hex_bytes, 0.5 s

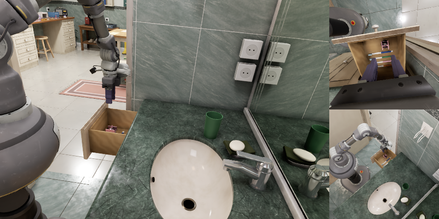R -227 458 963, -1 100 -1, 8 1 100, 40. Camera 677, 4 45 89, 100 -9 0

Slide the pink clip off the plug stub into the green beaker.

7E9815B5180880181D93C
